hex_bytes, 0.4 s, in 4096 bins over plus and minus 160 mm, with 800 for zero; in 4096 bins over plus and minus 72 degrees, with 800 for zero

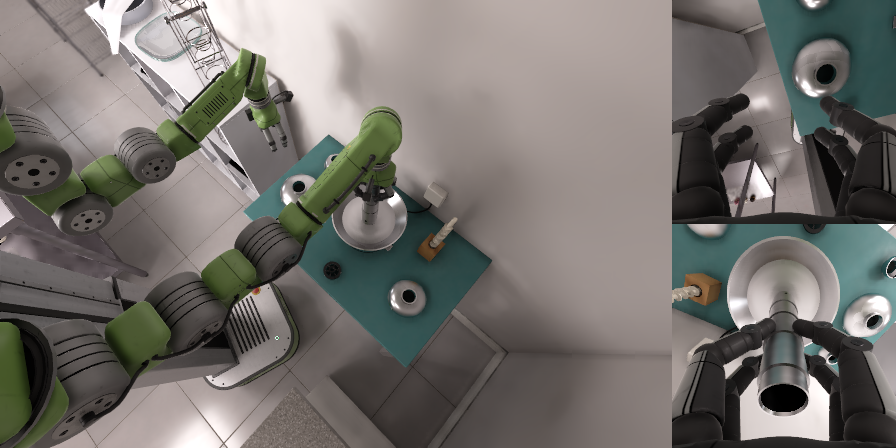R 63 773 390, 0 100 1, -97 0 26, 15, tips 20 -15 144, 18 16 145, -18 15 145, -18 -16 145. L -228 830 614, 0 100 0, 47 0 -88, 68, tips 18 42 147, 18 -42 147, -18 -42 147, -18 42 147. Base. Camera 1065, -4 93 36, 100 4 0

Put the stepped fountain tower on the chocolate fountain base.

7FD8078077FE802D06FFB80080080080080080080080080080080080080080080080080080074F800800800800800800800800800800800800800800800
